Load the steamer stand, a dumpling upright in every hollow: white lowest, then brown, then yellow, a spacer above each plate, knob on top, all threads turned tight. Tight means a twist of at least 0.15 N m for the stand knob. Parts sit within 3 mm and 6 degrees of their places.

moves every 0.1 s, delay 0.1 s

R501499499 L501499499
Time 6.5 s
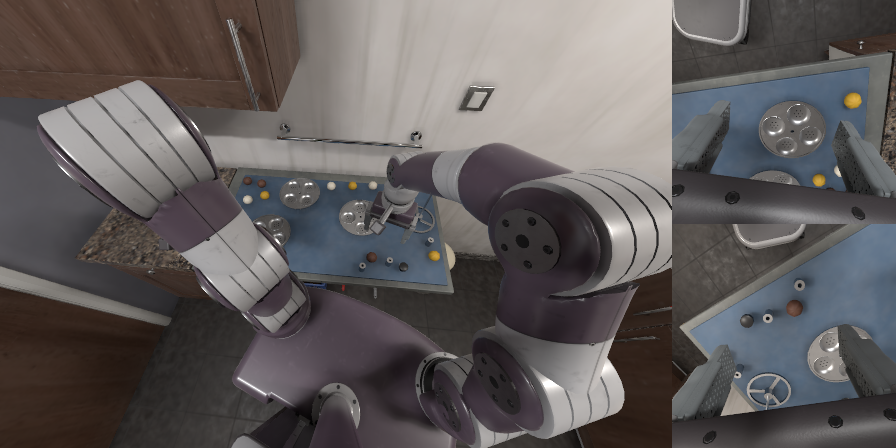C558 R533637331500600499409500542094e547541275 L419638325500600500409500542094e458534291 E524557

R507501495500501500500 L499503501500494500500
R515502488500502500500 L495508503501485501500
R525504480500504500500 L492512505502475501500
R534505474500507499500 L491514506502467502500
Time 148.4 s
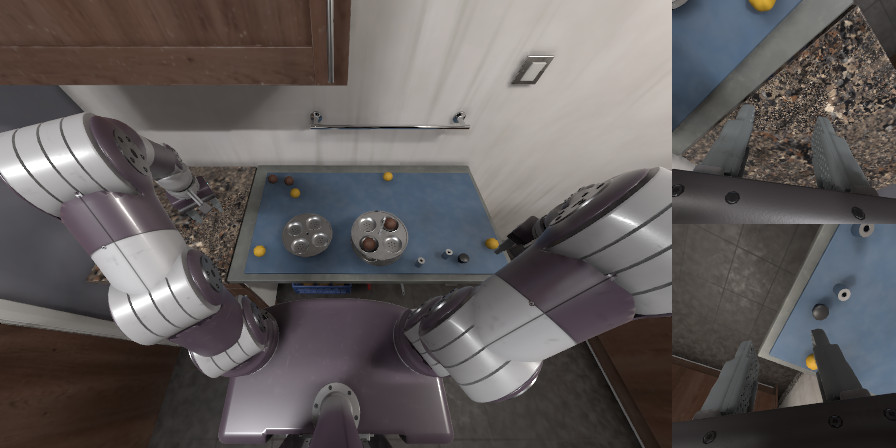C558 R609634310507600505442500581050e557540272 L405645356493599515418503442053e434545299 E500557

L529520550509509502505
L528520549509509503500
L528521549509510503500
L529521549509510503500
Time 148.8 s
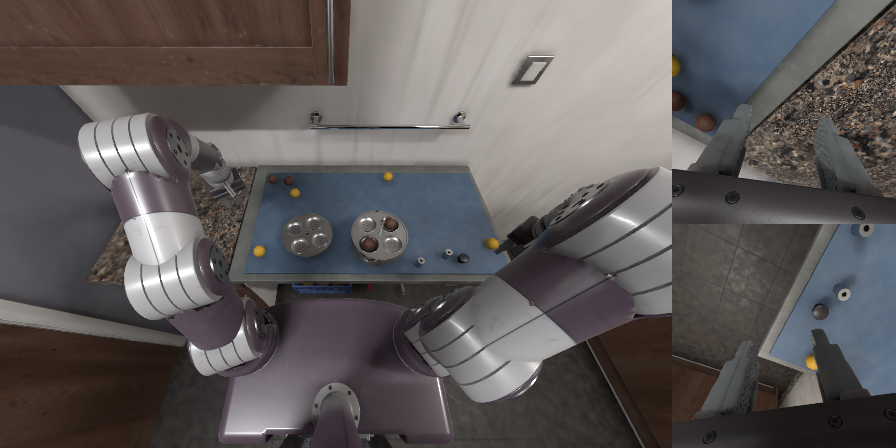C558 R609635310507600505442500581050e557540272 L419655381492596528410505457058e437553313 E500557

L529520550509510504500
L529520550509510504500
L529520550508509504500
L529520549508508504500
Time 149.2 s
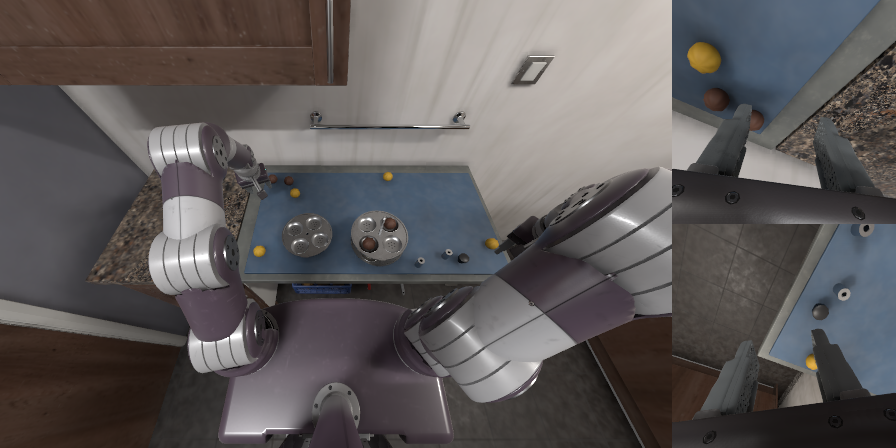C558 R609635310507600505442500581050e557540272 L430664400491592538405503469058e443566326 E500557

L528519548508508504500
L526517545507507503500
L524516540505505502500
L519513531504504502500
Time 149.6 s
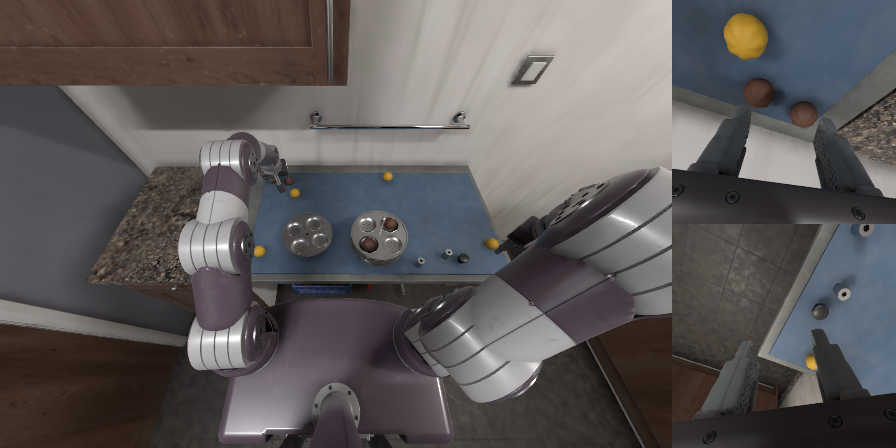C558 R609635310507600505442500581050e557540272 L441672420490588546402501478058e449582336 E500557

L513509523504503501500
L506504512
hold
hold
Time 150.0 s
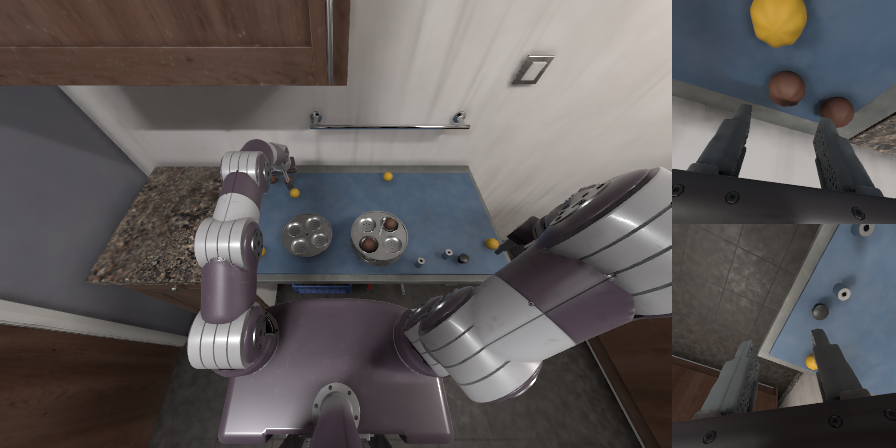C558 R609635309507600505442500581050e557540272 L445675426490587549402500481058e451588339 E500557

L500498499
L500500500500500500497
L499505503500500501496
L498510505
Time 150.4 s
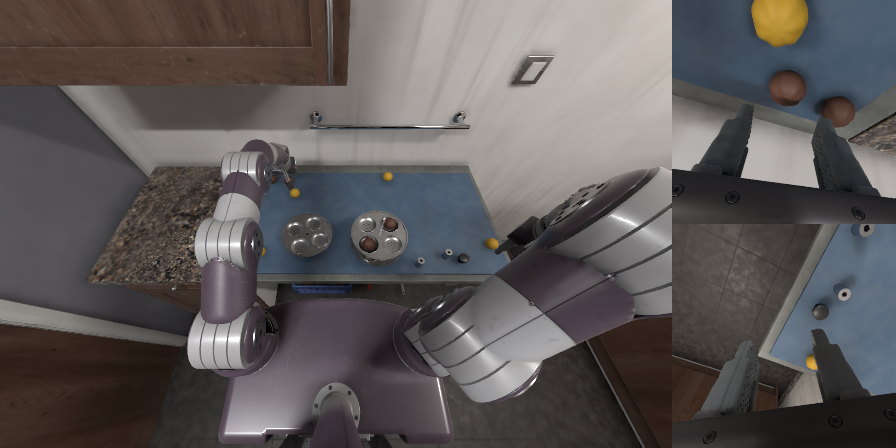C558 R609635310507600505442500581050e557540272 L445677428490587549402499481054e451590340 E500557

L497516507500500500497
L496519510
L497519510
L498516508501500500497
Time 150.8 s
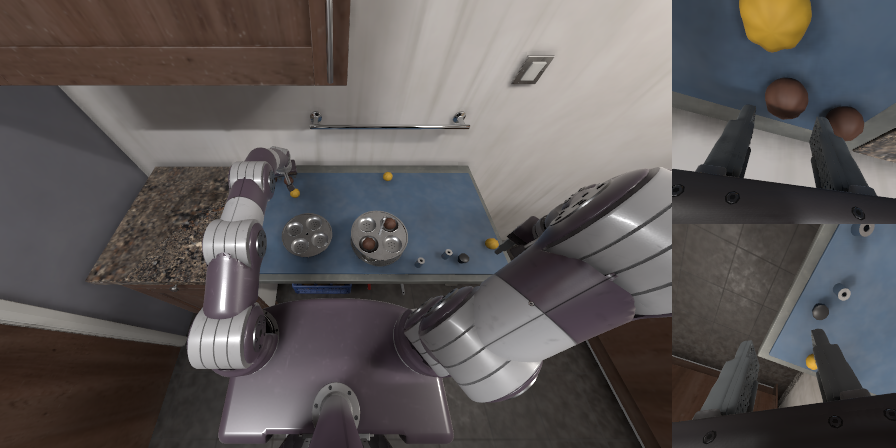C558 R609635310507600505442500581050e557540272 L444684431490587549402499481051e451601342 E500557

L498512505
L499507503501500500497
L499503501
L499501500
